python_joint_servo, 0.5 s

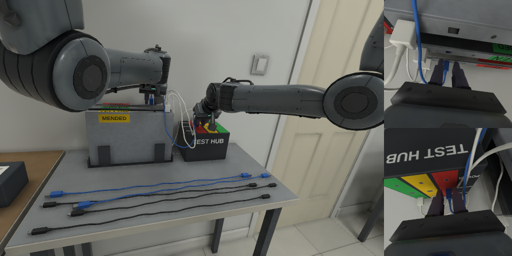R joints 2 0 -24 83 20 -43 1, 558 -115 155, 68 1 -73, -5 100 -4, 24. L joints 13 2 -33 86 25 -56 6, 605 85 236, 68 0 -73, 4 100 3, 24. Torso joints 641. Base. Camera -144 156 405, 89 -30 -35, -29 -95 10
right.servo_j([0.042, 0.001, -0.416, 1.456, 0.355, -0.759, 0.009])
right.gripper.move(0.024)
left.servo_j([0.231, 0.042, -0.568, 1.495, 0.436, -0.980, 0.102])
left.gripper.move(0.024)
torso.move(0.641)
base.move(0.000, 0.000, 0.000)

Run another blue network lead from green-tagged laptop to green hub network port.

right.servo_j([0.042, 0.131, -0.519, 1.620, 0.383, -1.118, -0.188])
left.servo_j([0.199, 0.209, -0.625, 1.740, 0.397, -1.357, -0.087])
